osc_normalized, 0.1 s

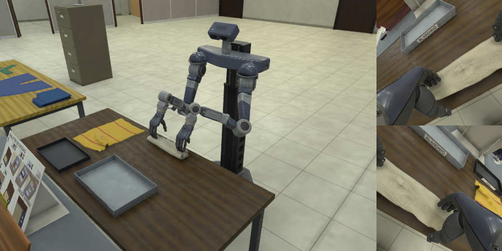R 532 -118 51, -18 3 -98, 98 1 -17, 72, tips 15 4 126, 22 91 126, 4 90 127, -14 92 123, -30 90 109. L 529 94 52, -17 -4 -98, -99 -2 17, 69, tips 15 -5 126, 21 -90 127, 3 -88 127, -13 -90 123, -30 -90 109. Base. Camera 1560 1158 990, -62 -62 -48, -70 71 -1

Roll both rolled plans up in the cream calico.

[-0.020, 0.004, 0.010, 0.000, 0.000, 0.000, -0.78, 0.000, 0.000, 0.000, 0.000, 0.000, 0.000, 0.000, 0.000, 0.000, 0.000, 0.000, 0.000, 0.002, 0.013, -0.008, -0.023, 0.003, 0.010, 0.000, 0.000, 0.000, -0.79, 0.003, -0.011, 0.008, 0.000, 0.000, 0.000, 0.003, -0.015, -0.002, 0.003, -0.008, -0.002, 0.006, 0.002, 0.001, 0.000, 0.000, 0.000]
